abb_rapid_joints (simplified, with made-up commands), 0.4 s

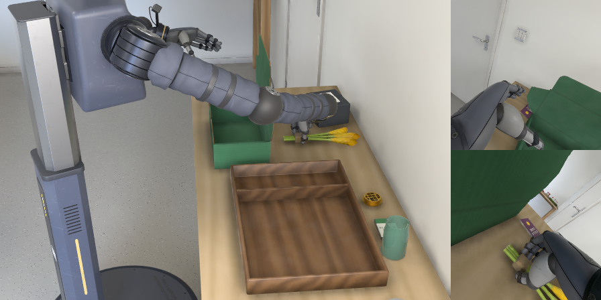R joints 59 20 -80 45 123 -48 -85, 628 -70 823, 8 20 -98, 15 97 21, 33, tips 15 19 125, 21 71 126, 4 63 126, -12 62 122, -28 61 109. L joints -18 27 16 135 57 -49 44, 444 216 1043, 35 -80 -48, -93 -34 -12, 96, tips 15 12 123, 21 -106 124, 4 -106 125, -13 -107 122, -28 -104 102. Torso joints 765. Base. Camera -348 -1475 1786, 39 77 -51, 89 -46 -2
T_ROB_R: MoveAbsJ [59.3,20.4,-79.6,45.3,122.6,-48.4,-85.3], v10, fine, tool0;
T_ROB_R: g_MoveTo 33.3;
T_ROB_R: Set_thumb [14.5,18.6,124.5];
T_ROB_R: Set_index [21.0,70.6,125.7];
T_ROB_R: Set_middle [4.1,63.2,125.7];
T_ROB_R: Set_ring [-12.4,62.1,121.8];
T_ROB_R: Set_little [-27.8,61.3,108.9];
T_ROB_L: MoveAbsJ [-18.3,26.8,16.0,134.6,57.4,-49.0,44.4], v10, fine, tool0;
T_ROB_L: g_MoveTo 96.0;
T_ROB_L: Set_thumb [15.0,12.0,123.1];
T_ROB_L: Set_index [21.1,-105.6,124.2];
T_ROB_L: Set_middle [4.0,-106.2,125.3];
T_ROB_L: Set_ring [-12.6,-106.9,121.5];
T_ROB_L: Set_little [-28.1,-104.4,102.2];
Set_torso [765.2];
Set_base [0.0,0.0,0.0];

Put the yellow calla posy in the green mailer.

T_ROB_R: MoveAbsJ [59.5,20.6,-79.6,45.8,122.4,-48.3,-84.9], v10, fine, tool0;
T_ROB_R: g_MoveTo 13.0;
T_ROB_R: Set_thumb [16.1,42.0,119.1];
T_ROB_R: Set_index [20.6,59.1,122.6];
T_ROB_R: Set_middle [4.1,56.7,122.4];
T_ROB_R: Set_ring [-12.4,62.8,121.8];
T_ROB_R: Set_little [-27.8,64.5,108.9];
